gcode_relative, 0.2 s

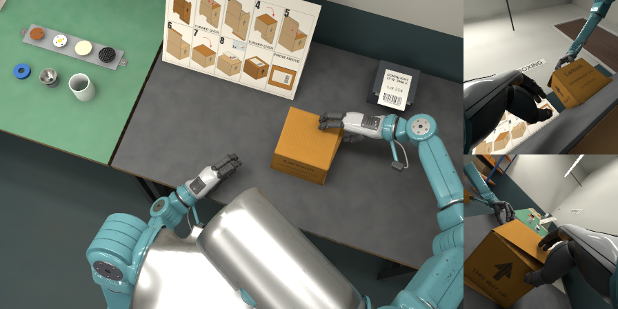R 520 -86 959, 1 44 -90, 2 90 44, 66, tips 15 6 124, 21 87 125, 5 88 125. L 371 141 870, 76 -50 -42, -37 19 -91, 26, tips 15 -26 124, 21 -67 126, 4 -68 126. Base. Camera 10 18 2102, 30 11 -95, 33 -94 0

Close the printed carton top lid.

T1 G91 G1 X0.0 Y0.0 Z0.0 A0.0 B0.0 C0.0 S65.7
T1 M100 (middle) -1.3 -0.3 0.0
T2 G91 G1 X-3.1 Y1.1 Z-1.5 A-0.4 B-3.1 C2.0 S26.7
